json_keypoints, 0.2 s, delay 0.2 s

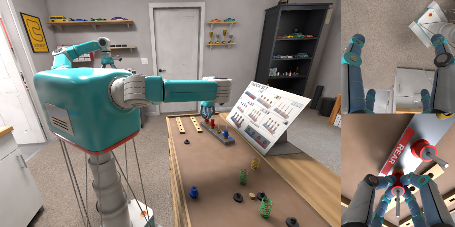R 521 -359 936, -1 -1 -100, -63 77 0, 14, tips 0 -13 122, 13 0 122, 0 14 122, -14 0 121. L 368 328 1179, -1 0 -100, 0 -100 0, 126, tips 0 73 123, 73 0 123, 0 -73 123, -73 0 123. Base. Camera -344 -677 1327, 77 52 -37, 55 -83 -4
{"right": {"points": [521.6, -358.1, 1055.5, 531.4, -371.8, 935.5, 510.1, -345.8, 935.5], "thumb": [0.0, -13.3, 122.2], "index": [13.1, 0.0, 121.5], "middle": [0.0, 13.7, 122.1], "ring": [-14.1, 0.0, 121.5]}, "left": {"points": [369.7, 328.3, 1299.3, 368.2, 255.0, 1179.4, 368.2, 401.1, 1179.2], "thumb": [0.0, 72.7, 123.1], "index": [72.8, 0.0, 123.1], "middle": [0.0, -72.8, 123.1], "ring": [-72.8, 0.0, 123.1]}, "base": [0.0, 0.0, 0.000]}

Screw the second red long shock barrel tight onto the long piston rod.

{"right": {"points": [521.1, -357.5, 1058.1, 531.2, -371.5, 938.1, 509.6, -344.9, 938.1], "thumb": [0.0, -14.5, 122.2], "index": [14.3, 0.0, 121.6], "middle": [0.0, 14.8, 122.1], "ring": [-15.2, 0.0, 121.5]}, "left": {"points": [369.4, 328.3, 1299.4, 367.8, 255.0, 1179.5, 367.8, 401.1, 1179.3]}, "base": [0.1, 0.0, 0.000]}
